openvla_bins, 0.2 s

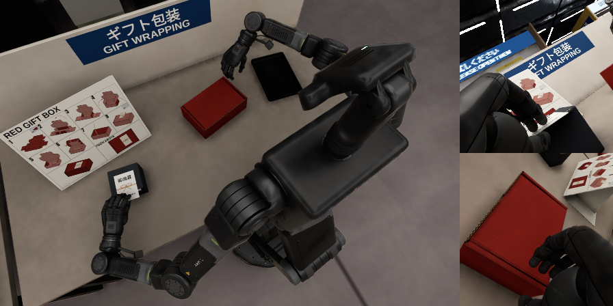R 27 -346 1123, 0 38 92, -75 61 -25, 36, tips 15 21 124, 22 73 125, 4 73 125, -12 73 122, -27 76 109. L -380 172 963, 5 -56 83, -4 83 56, 7, tips 15 -35 124, 21 -57 125, 4 -56 125, -13 -56 122, -27 -58 109. Base. Camera 1818, 1 -39 -92

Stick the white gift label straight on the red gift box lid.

128 128 128 128 128 128 97 128 128 128 128 128 128 128 128 128 128 128 128 128 128 128 128 128 128 128 128 128 0 128 125 128 128 130 128 128 131 128 128 130 128 128 131 128 128 128 128
